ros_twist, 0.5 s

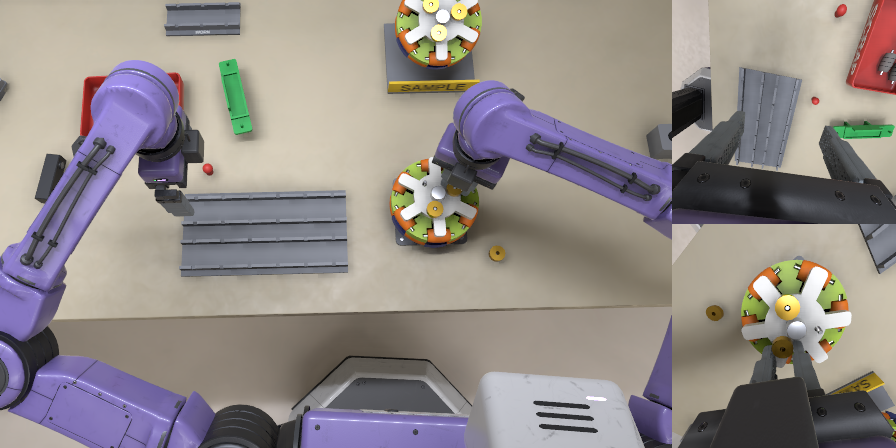R 477 -44 99, 0 0 -100, 40 91 0, 24. L 438 362 177, 0 0 -100, 100 8 0, 94. Base. Camera 142 132 963, 29 1 -96, 5 -100 0

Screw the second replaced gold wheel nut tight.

right_twist: {linear: {x: -0.018, y: -0.010, z: -0.001}, angular: {x: 0.00, y: -0.02, z: -2.04}}
right_gripper: {position: 0.020}
left_twist: {linear: {x: 0.000, y: 0.000, z: 0.000}, angular: {x: 0.00, y: 0.00, z: 0.00}}
left_gripper: {position: 0.094}
cmd_vel: {linear: {x: 0.000, y: 0.000}, angular: {z: 0.000}}
